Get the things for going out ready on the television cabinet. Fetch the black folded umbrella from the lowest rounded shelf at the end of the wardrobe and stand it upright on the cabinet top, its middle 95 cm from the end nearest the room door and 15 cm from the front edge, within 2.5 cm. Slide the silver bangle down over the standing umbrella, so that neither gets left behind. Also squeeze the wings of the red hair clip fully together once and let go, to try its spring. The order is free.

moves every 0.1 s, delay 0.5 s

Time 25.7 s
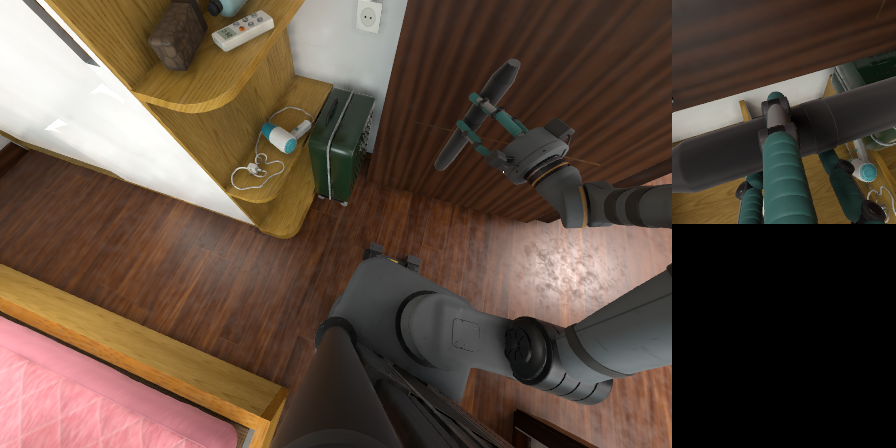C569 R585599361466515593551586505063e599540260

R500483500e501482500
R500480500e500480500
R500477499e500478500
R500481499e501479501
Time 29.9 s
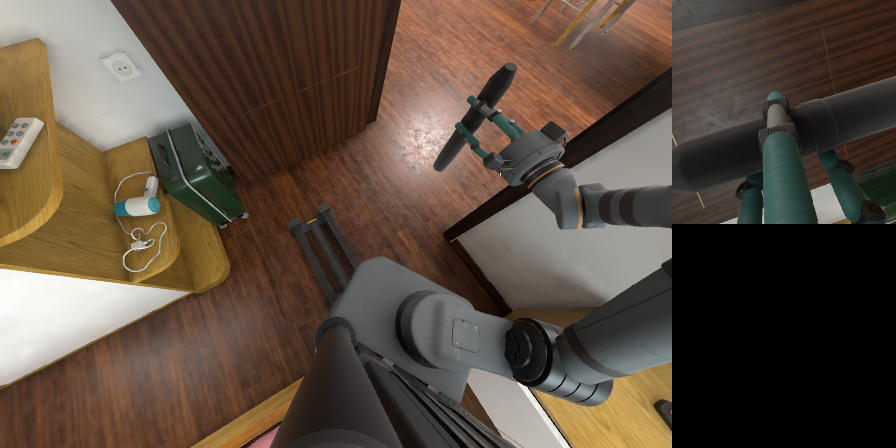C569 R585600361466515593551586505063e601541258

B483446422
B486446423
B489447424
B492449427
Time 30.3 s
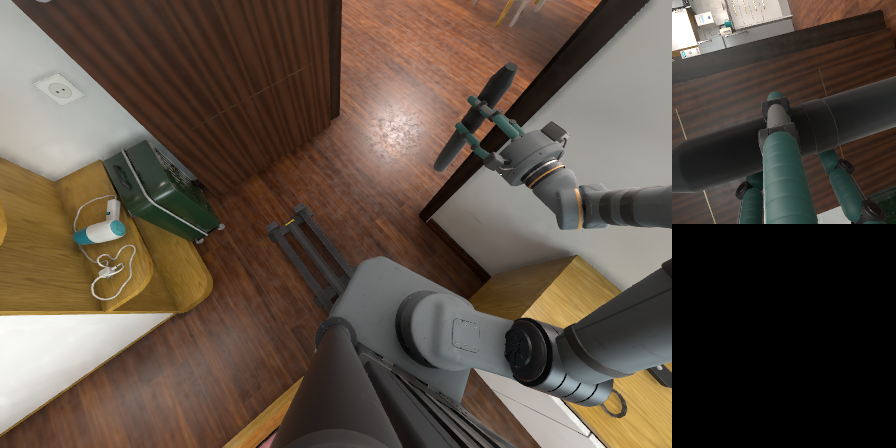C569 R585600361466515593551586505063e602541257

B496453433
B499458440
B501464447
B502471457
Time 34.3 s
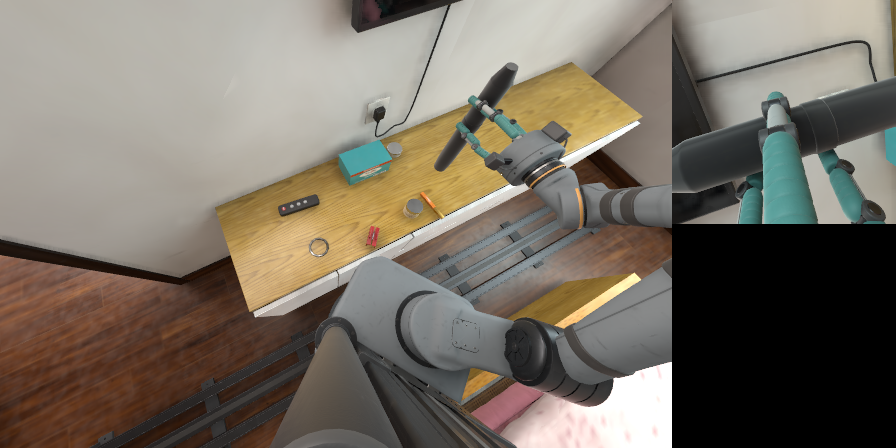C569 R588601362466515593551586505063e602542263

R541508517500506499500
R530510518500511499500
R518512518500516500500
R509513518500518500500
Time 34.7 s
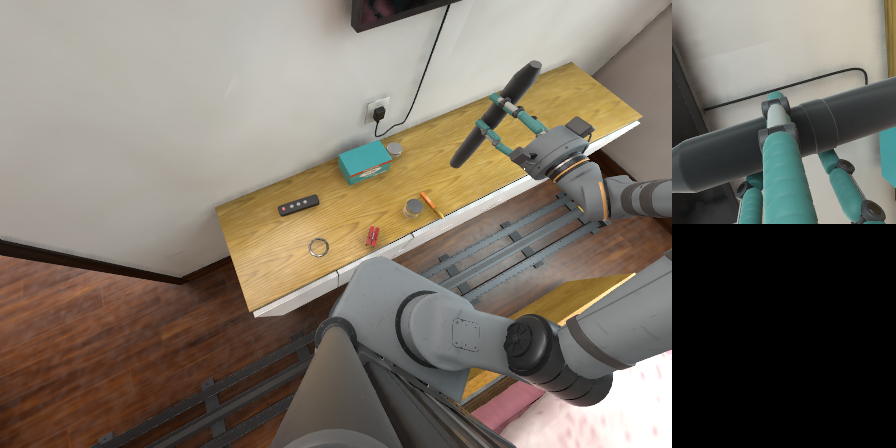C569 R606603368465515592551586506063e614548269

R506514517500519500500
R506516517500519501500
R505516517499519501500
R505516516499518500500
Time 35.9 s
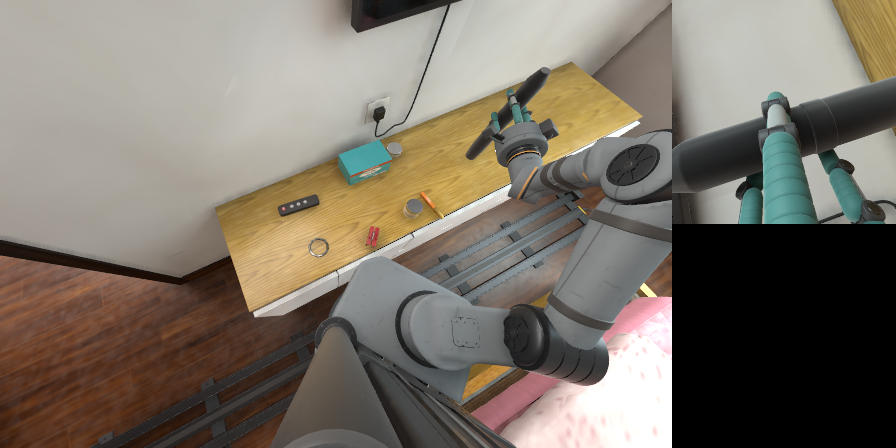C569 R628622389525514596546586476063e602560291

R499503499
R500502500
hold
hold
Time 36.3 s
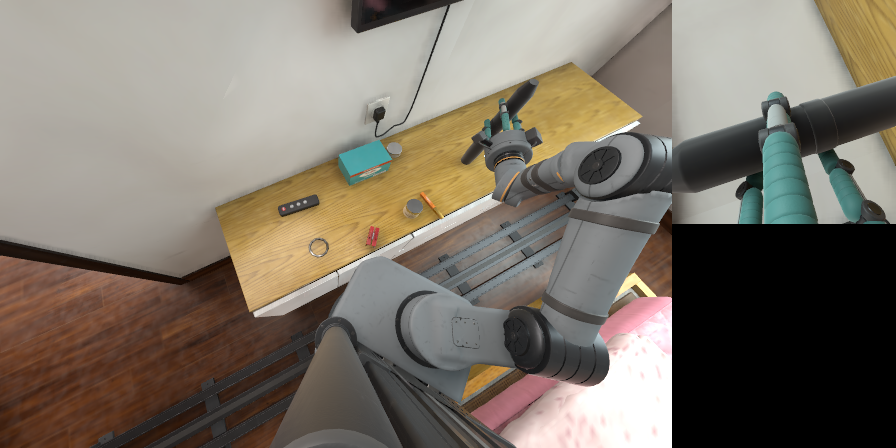C569 R629628389527514595545586475063e603564295

R500502500500500500540
R500502500500500500540
R500502500500500500540
R500501500500500500537
hold
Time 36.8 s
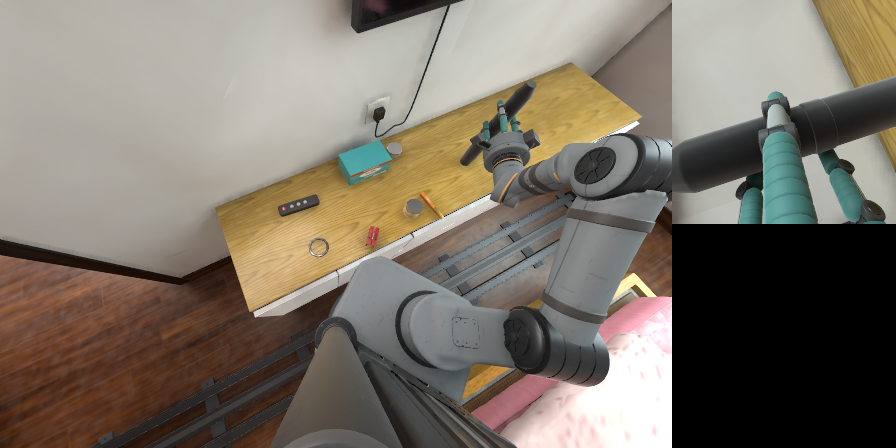C569 R628629389527514595545586474063e603565295

hold
hold
hold
R499499496
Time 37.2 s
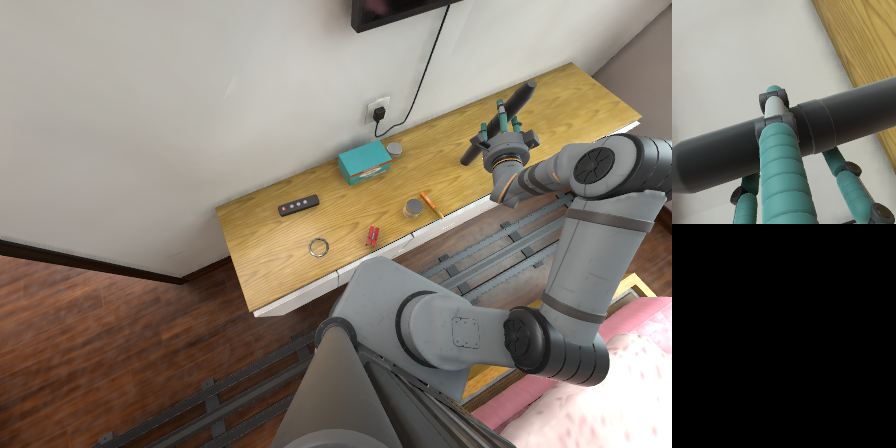C569 R628630389527514595545586474084e603565295

R498498490
R495495480
R491492470
R489491463
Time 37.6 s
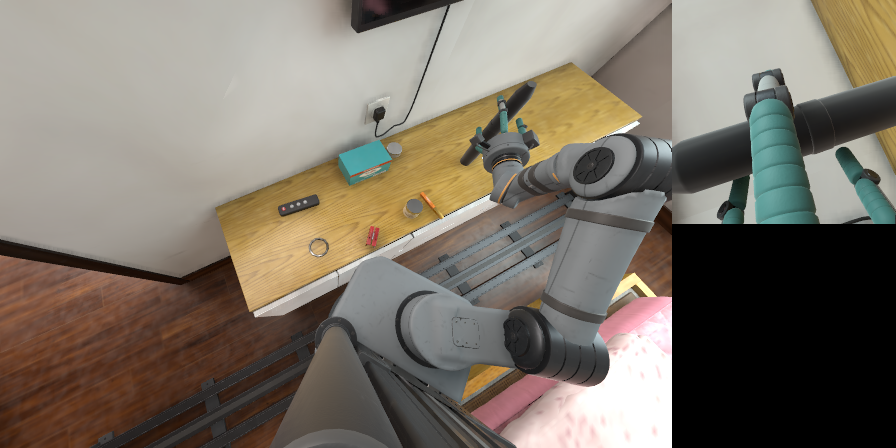C569 R628630389527515595545586474105e603565295

R487492461500499501500
R483497466498498503500
R477503474495495506500
R470509483492493509500
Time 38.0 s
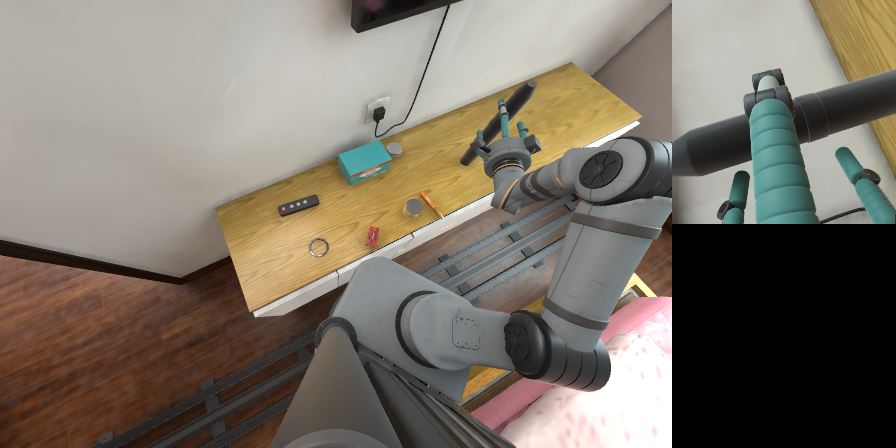C569 R626628381527515595545585474105e601562290

R465514487490492512500e492488482
R461516489489491512460e491491479
R459517487488491512460e491490481
R459518486486491511460e492488484
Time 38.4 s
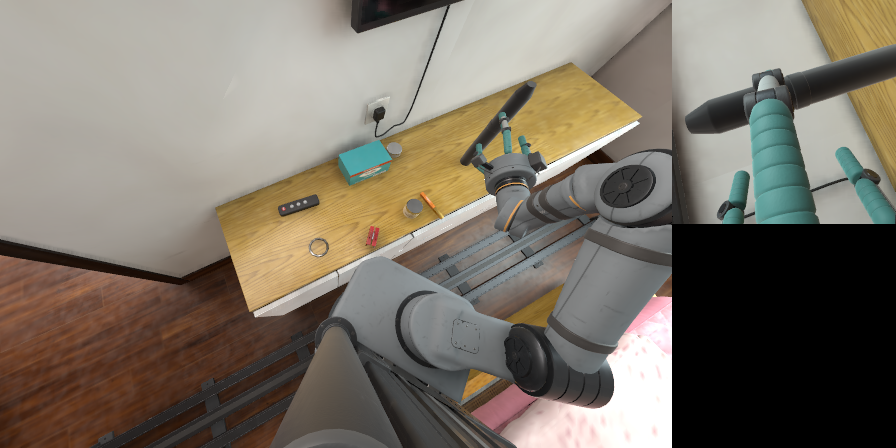C569 R618627366523519595542587473105e598556281

R459518484485492510461e491487486
R459517482484493509500e490487488
R457517480483494508500e488488489
R457518478482495506500e487488491
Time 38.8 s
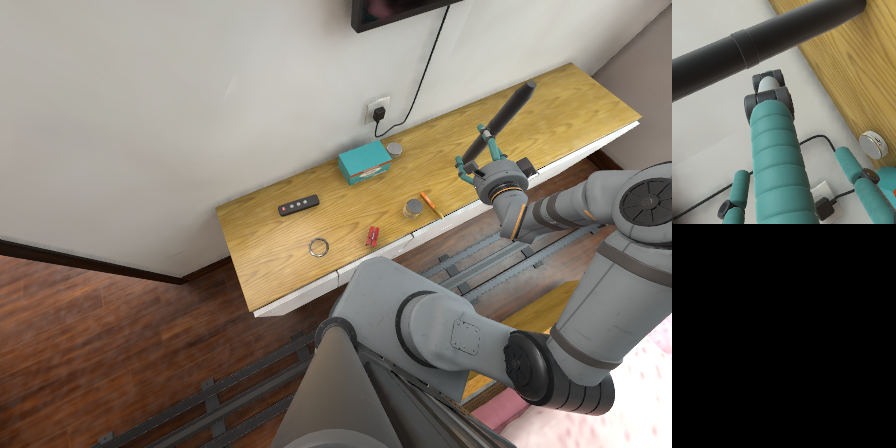C569 R602633361507536593530588464097e594551273

R456518475481496505500
R456518472481496505500
R457517471482495504500
R459516471482495502500
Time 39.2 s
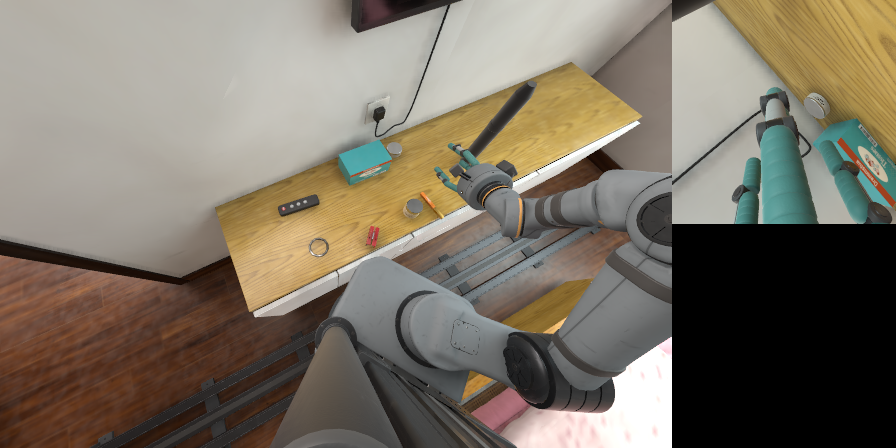C569 R584640354492556582523581447063e589545268

R463515471482494500500
R467511472483494498500
R470508474484494497500
R471505473484493496500
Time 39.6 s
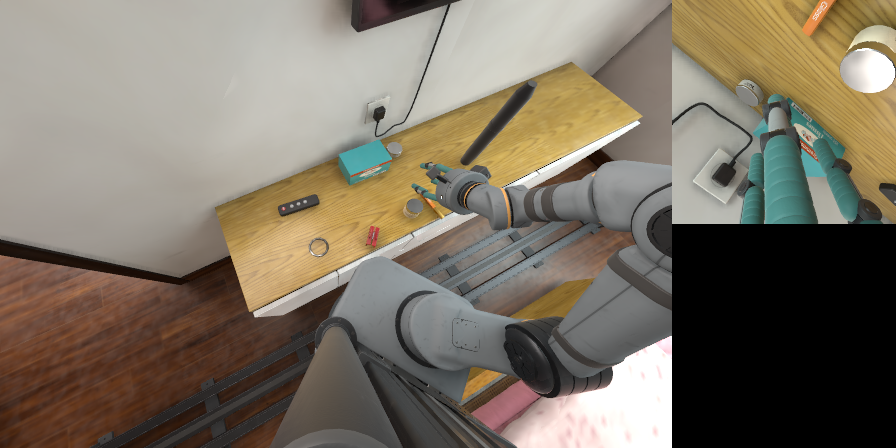C569 R565648342483575564521566428058e584541266

R470504471484492495500
R468504469485490494500
R470505468486490492500e479504511
R475509471486491490500e474507514
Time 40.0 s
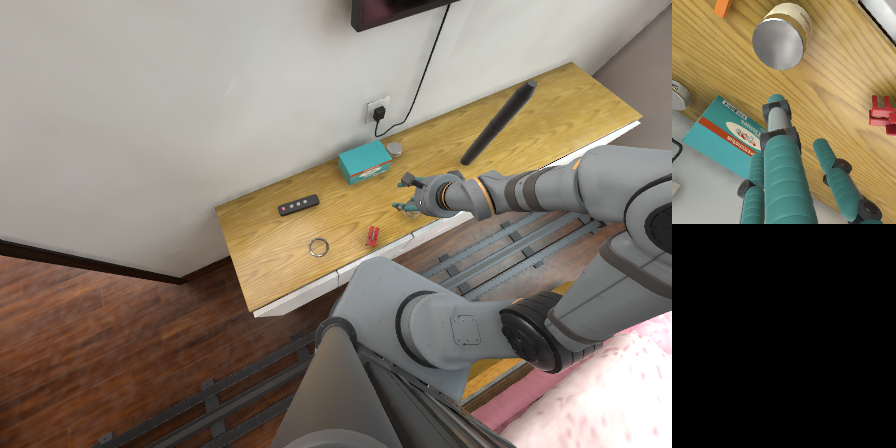C569 R551653330480589541529546416058e579538270

R480515476487493489500
R485517483489494491500
R491514489492496493500
R496507493496498496500
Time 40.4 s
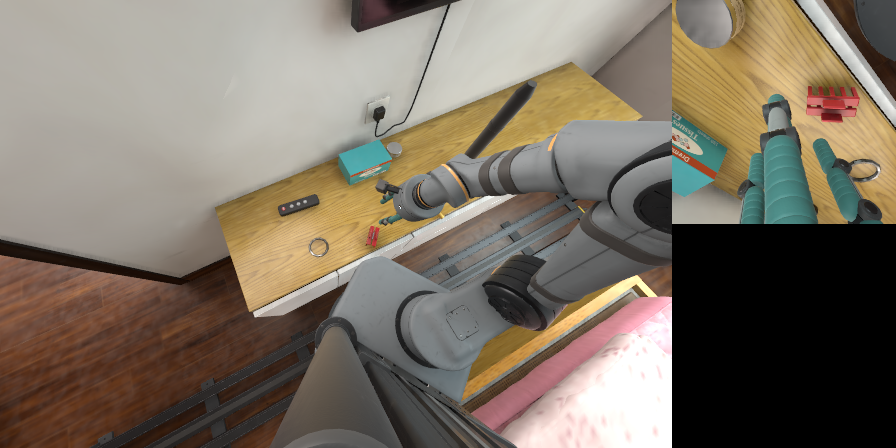C569 R538655317485597518543523413058e573537275

R498503497
hold
hold
hold
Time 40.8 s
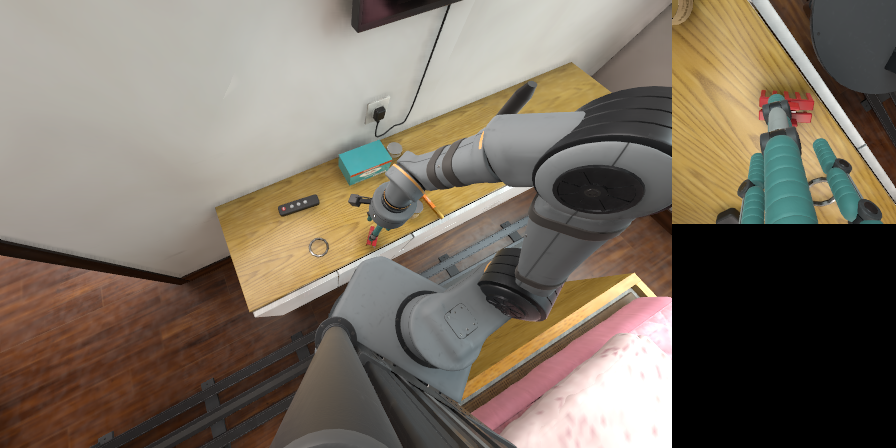C569 R532661309499600501553502415058e560541283

R500503499499496500500
R500506498499493500500
R501511497500489500500
R501514496500487500500
R500516497500490500500
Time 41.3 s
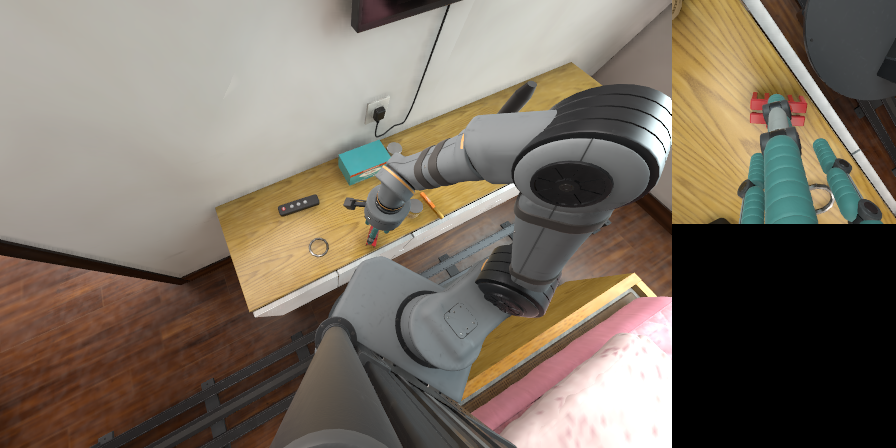C569 R531662308500600500553501415058e559541284

R500516498500495500500
R501513499
R500509500
hold
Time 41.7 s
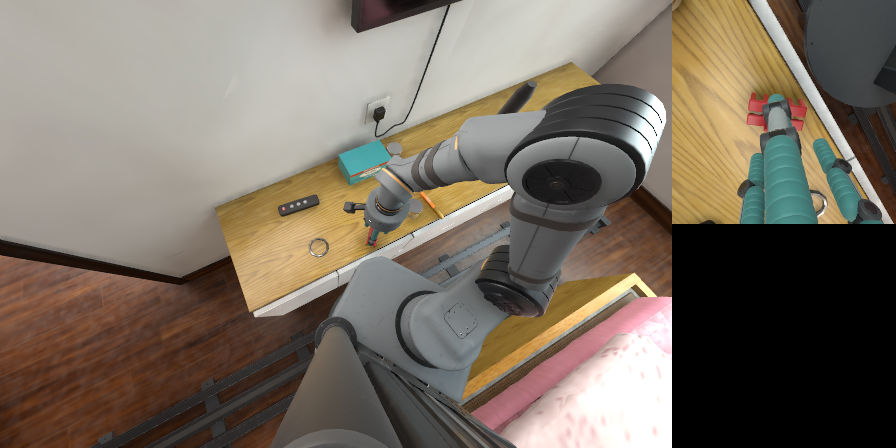C569 R531665307500600500564500423058e556543286

hold
hold
R500500500500500500460
R500500500500500500460
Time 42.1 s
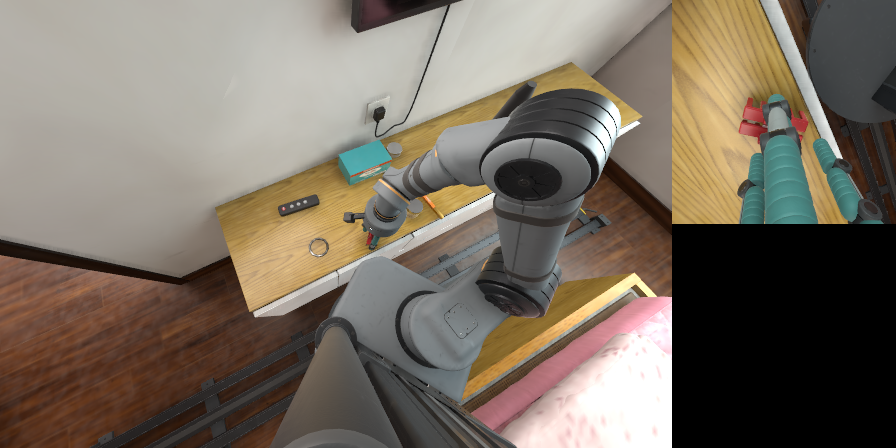C569 R531671306500600500569500427058e553546289

R500500500500500500460
R500500500500500500460
R500500500500500500466
hold
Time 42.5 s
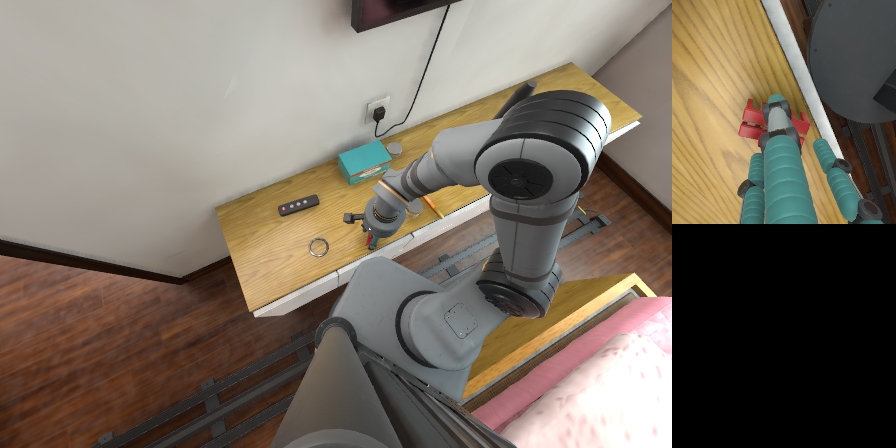C569 R531672306500600500569500427058e553546289

hold
hold
hold
hold
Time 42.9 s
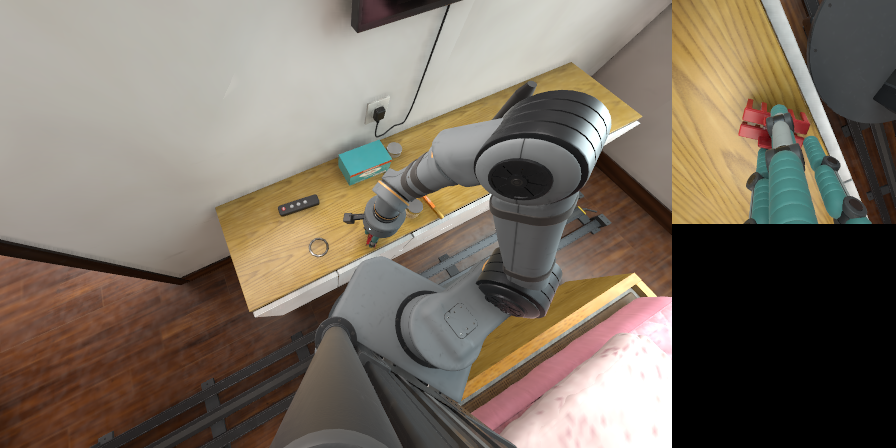C569 R531672306500600500569500427031e553546289

hold
hold
R500500500500500500529
hold
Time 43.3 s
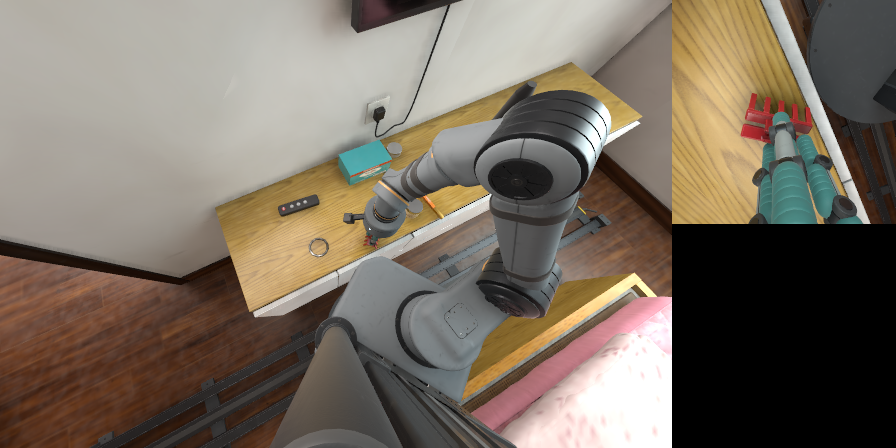C569 R531672306500600500569500427023e553546289

hold
hold
hold
hold
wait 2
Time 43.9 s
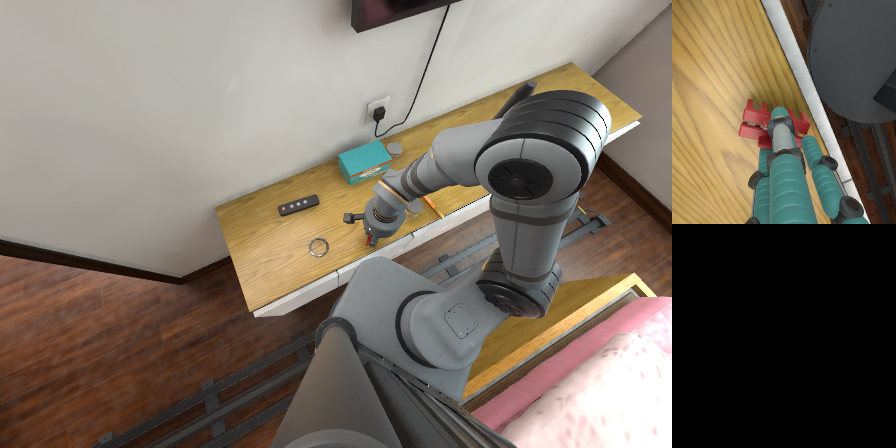C569 R531672306500600500569500427039e553546289

R500497500
R501491500
R497483499500500500540
R491475498500500500540
R483473497500499500540
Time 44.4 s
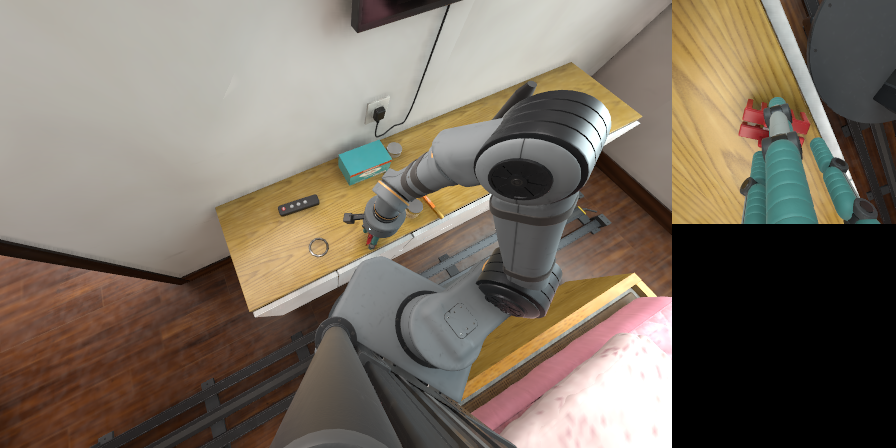C569 R531672306500600500569500427052e553546289

R475477496499497500540
R472485496499493500500
R476493496500488500500
R482498496500484500500
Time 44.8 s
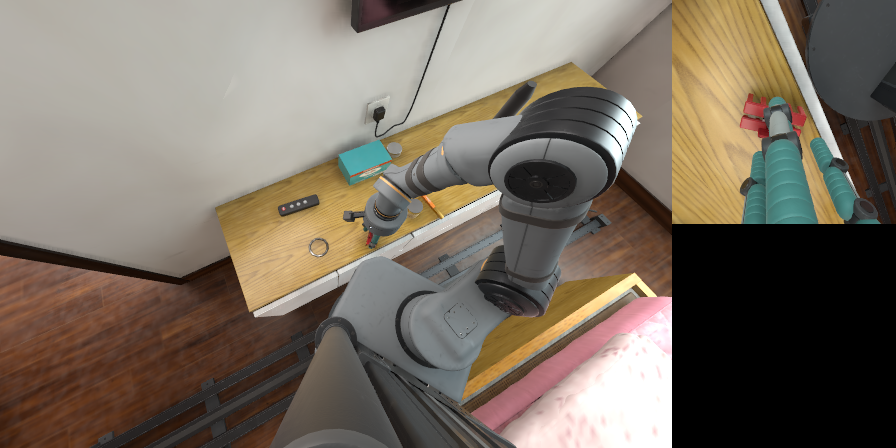C569 R529665306500600500569500427058e556543285

R484501497500483500500
R485502498500482500500
R486501497500482500500
R487501497500482500500
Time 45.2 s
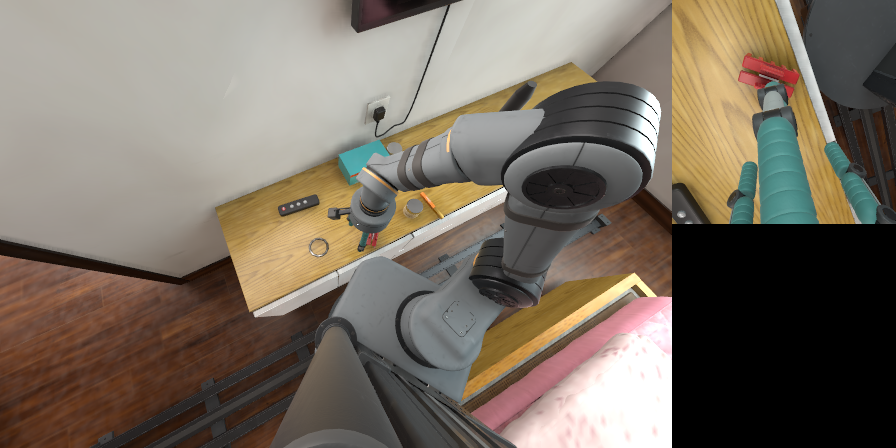C569 R519658304500600500576500435092e554541284

R487502498500483500500
R486502498499483501500
R486501497499482501500
R486501497500482500500
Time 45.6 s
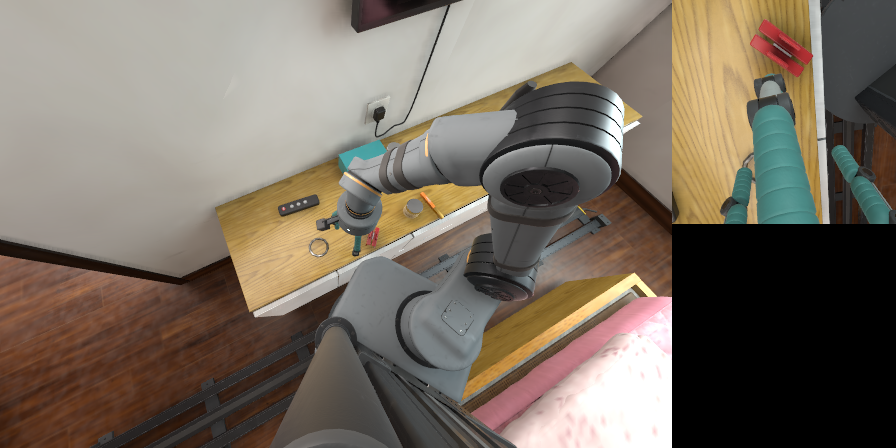C569 R512658303500600500591500458098e548542285

R486501498501482500500
R486501498500482500500
R486501497500482500500
R486502497500482500500
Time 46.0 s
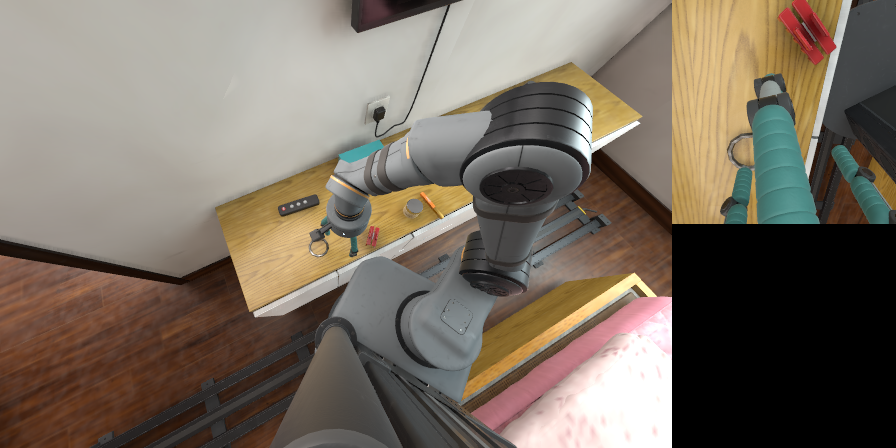C569 R507659302500600499599500483098e544543286

R486502497500483501500
R483505497500485501500
R477511496500488500500
R471518495500492500500
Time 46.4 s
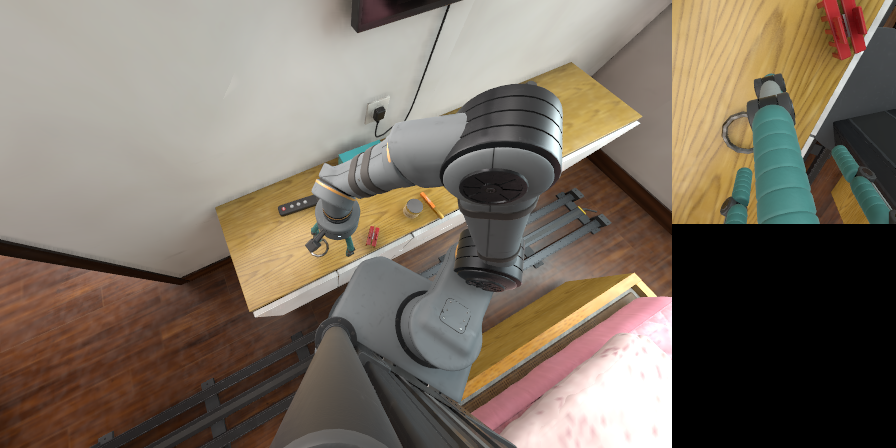C569 R500659301501600500599499511098e539544286

R467523494
R469522494
R477517496
R487509498
